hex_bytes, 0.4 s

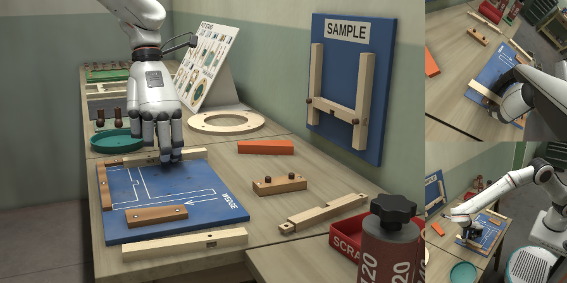R -114 327 901, -7 97 23, 28 25 -93, 36, tips 21 39 176, 34 97 179, 9 97 179, -14 57 94, -30 55 84. Base. Camera 362, -1 33 94, 100 2 0

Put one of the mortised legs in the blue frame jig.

7DD9586C87C47FF81CB478007DF8007FB8277FF8028267F8800800800800800800800805802
